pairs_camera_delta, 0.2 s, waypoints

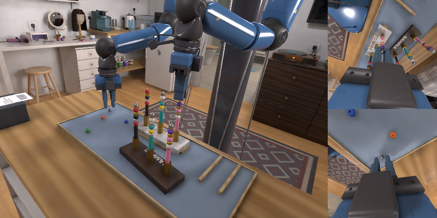R -224 -20 812, -8 89 45, -91 12 -40, 19. L 47 -41 568, -8 89 45, -36 39 -85, 11. Base. Camera 404, 7 -89 -45

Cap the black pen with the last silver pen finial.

R: position x=-1 y=+7 z=+4 rotation rx=-0.3 ry=+0.0 rz=+0.2 | L: position x=+0 y=+2 z=+1 rotation rx=-0.1 ry=+0.4 rz=-0.2 grip=-3 | base forward=+0 left=+0 turn_left=+0.0
